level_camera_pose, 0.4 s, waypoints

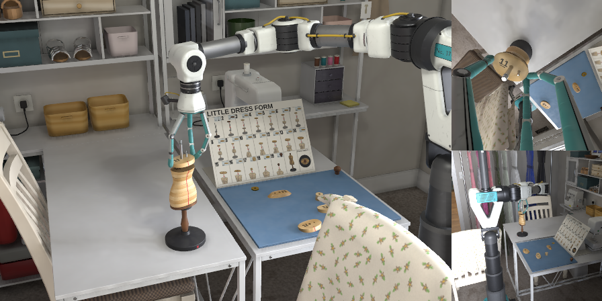R -107 653 1506, 0 100 0, 73 0 68, 51, tips 0 -85 200, 4 3 199, -5 2 199. Base. Camera 1698, -1 39 92, 100 1 0
R473663626500600500573500568051t500500500i500500500m500500500 B500500500

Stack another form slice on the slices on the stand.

R473667627500600500573500568049t500508501i489493495m511495496
